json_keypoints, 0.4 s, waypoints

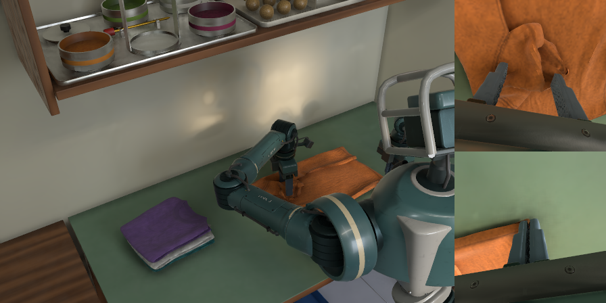R 420 -238 23, -1 10 -99, -99 -14 -1, 2. L 516 84 32, -2 -6 -100, -98 18 0, 60. Base. Camera -565 680 1075, 75 -28 -59, -38 -93 -4
{"right": {"points": [421.1, -250.6, 141.9, 431.2, -236.7, 22.6, 409.2, -239.8, 22.4]}, "left": {"points": [517.8, 91.1, 151.9, 476.8, 91.4, 32.3, 555.1, 76.9, 31.9]}, "base": [0.0, 0.0, 0.000]}

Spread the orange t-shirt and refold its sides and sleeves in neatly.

{"right": {"points": [421.1, -250.6, 142.0, 430.0, -236.9, 22.7, 410.1, -239.7, 22.5]}, "left": {"points": [518.1, 90.4, 146.2, 477.1, 92.5, 26.7, 554.9, 75.4, 26.2]}}
